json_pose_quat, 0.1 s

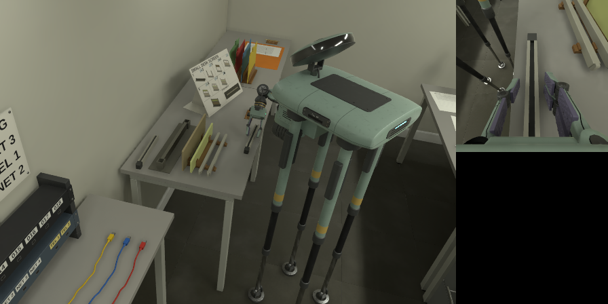R 516 -100 38, -38 60 -70, 85 53 0, 46. Base. Camera -634 1243 1188, 57 -57 -59, -67 -74 8
{"arm": {"position": [0.516, -0.100, 0.038], "rotation": [0.336, -0.449, -0.807, -0.186], "gripper": 0.046}, "base": [0.000, 0.000, 0.000]}

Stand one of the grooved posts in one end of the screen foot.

{"arm": {"position": [0.516, -0.100, 0.030], "rotation": [0.335, -0.449, -0.807, -0.185]}}
